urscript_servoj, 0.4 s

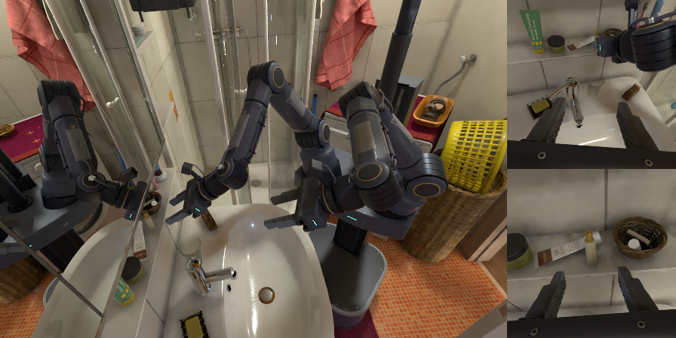R joints -8 35 -1 88 -91 54 103, 649 -314 240, 60 -59 -54, -70 -71 0, 60. L joints 116 -62 81 88 103 92 -92, 547 -17 361, 37 -76 -53, -90 -44 0, 60. Torso joints 520. Camera 853 223 823, -55 -53 -65, -65 75 -6
servoj([-0.1474, 0.6146, -0.0235, 1.5297, -1.5801, 0.9361, 1.8013]) # right
rq_move(115) # right
servoj([2.0159, -1.0863, 1.4097, 1.5311, 1.7927, 1.6119, -1.6013]) # left
rq_move(117) # left
set_torso([0.520])

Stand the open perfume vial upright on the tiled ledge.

servoj([-0.1642, 0.5473, 0.0339, 1.5259, -1.4038, 0.9976, 1.6505]) # right
servoj([2.0167, -1.0867, 1.4100, 1.5301, 1.7929, 1.6114, -1.6008]) # left
